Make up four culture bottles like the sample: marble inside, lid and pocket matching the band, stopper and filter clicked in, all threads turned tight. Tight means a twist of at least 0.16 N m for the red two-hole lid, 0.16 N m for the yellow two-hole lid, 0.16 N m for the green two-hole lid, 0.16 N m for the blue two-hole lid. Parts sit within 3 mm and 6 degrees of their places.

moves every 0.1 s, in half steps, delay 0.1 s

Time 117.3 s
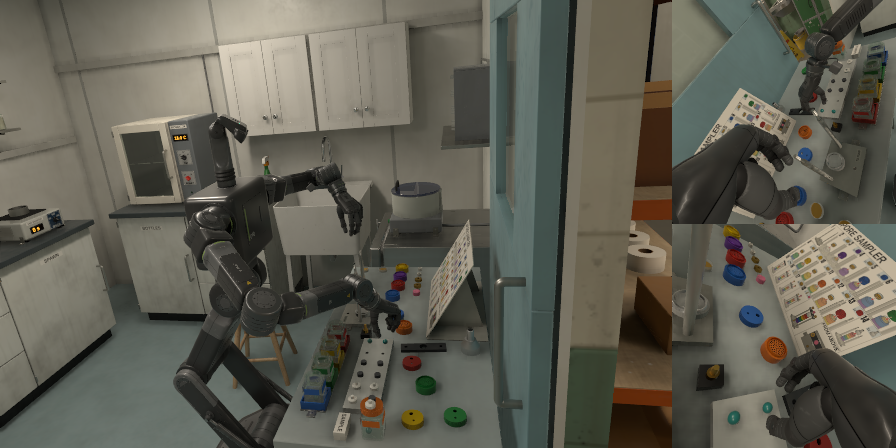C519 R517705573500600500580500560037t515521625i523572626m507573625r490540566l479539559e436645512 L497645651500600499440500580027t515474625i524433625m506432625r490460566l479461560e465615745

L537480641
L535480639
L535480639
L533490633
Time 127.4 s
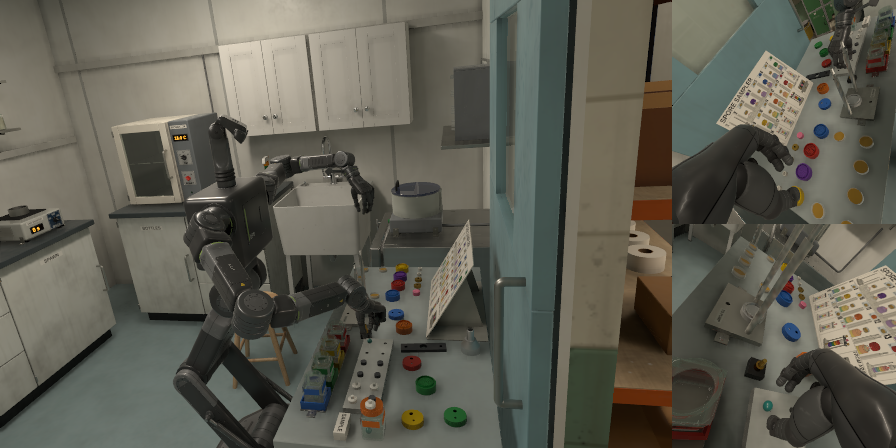C519 R505705575500600500555500583037t514521625i523573626m506573626r491540566l479539559e432645508 L511645706500600500440500580027t515474625i524433625m506432625r490460566l479461560e430603759

hold
hold
hold
hold
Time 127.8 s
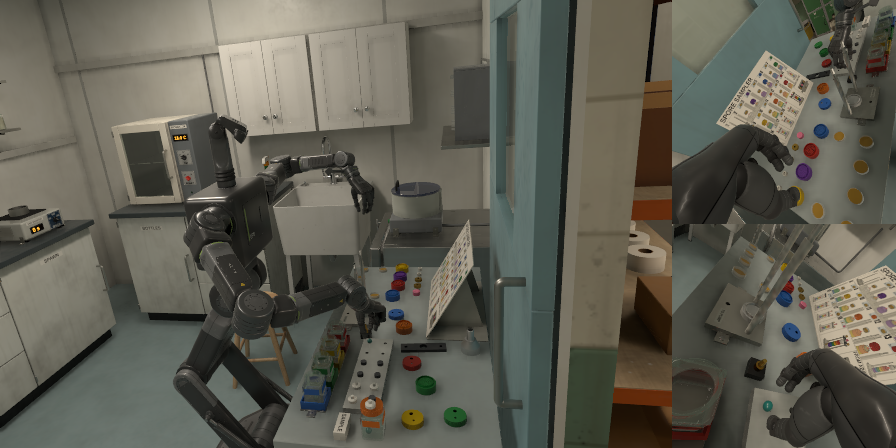C519 R505705575500600500555500583037t514521625i523573626m506573626r491540566l479539559e432645508 L511645706500600500440500580027t515474625i524433625m506432625r490460566l479461560e430603759

hold
hold
hold
hold
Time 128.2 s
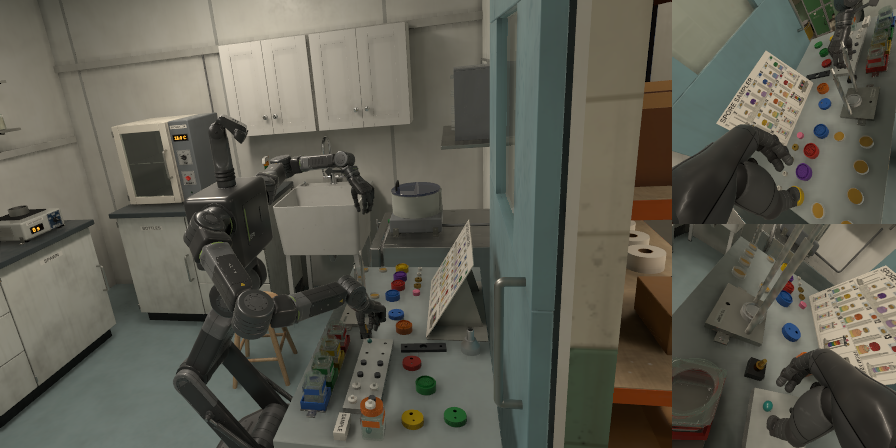C519 R505705575500600500555500583037t514521625i523573626m506573626r491540566l479539559e432645508 L511645706500600500440500580027t515474625i524433625m506432625r490460566l479461560e430603759

hold
hold
hold
hold
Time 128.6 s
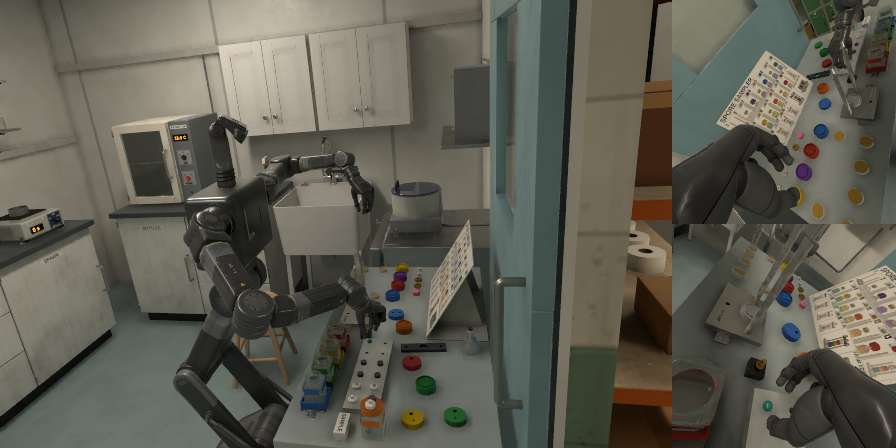C519 R505705575500600500555500583037t514521625i523573626m506573626r491540566l479539559e432645508 L511645706500600500440500580027t515474625i524433625m506432625r490460566l479461560e430603759

R500510500t501504500i500496500m500497500
R498522500t501507500i500493500m500494500
R498532500i500493500e502506506
R500530498t500506499i500493499m500494499
